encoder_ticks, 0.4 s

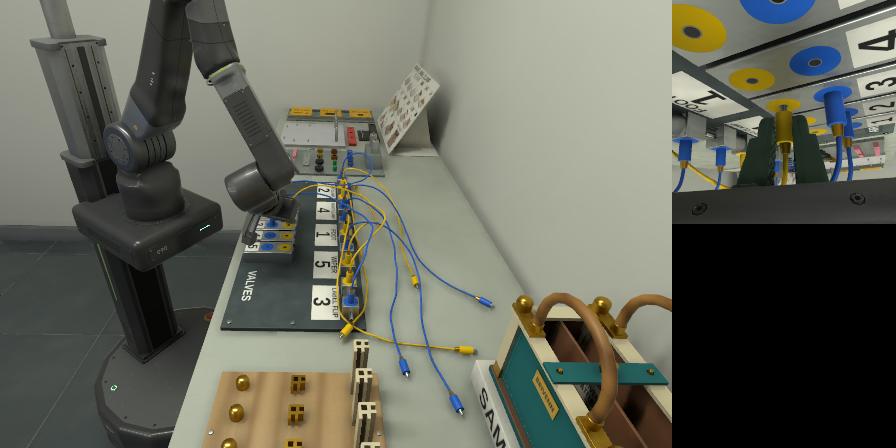R joints -4 41 104 53 61 -139, 390 138 64, -19 69 -70, -96 -27 0, 12. Torso joints 490. Camera 946 -493 570, -46 71 -53, 82 57 4
2006,2515,3226,2650,2740,464,12,490

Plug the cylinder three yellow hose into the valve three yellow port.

2003,2543,3228,2663,2715,436,0,489
